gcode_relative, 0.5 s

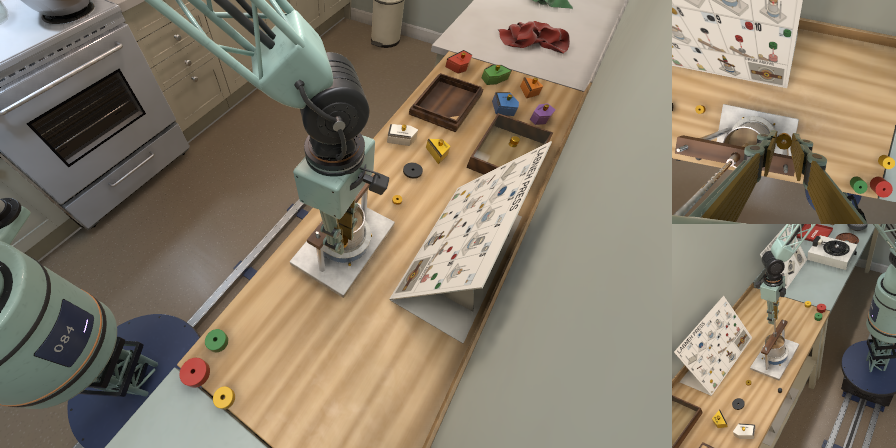R 755 186 1005, 2 0 -100, -46 -89 -1, 28. Base. Camera 788 -196 1626, -6 55 -83, 100 6 -3

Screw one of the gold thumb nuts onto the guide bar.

G91 G1 X-47.8 Y12.6 Z25.8 A-0.1 B-0.2 C6.6 S18.6
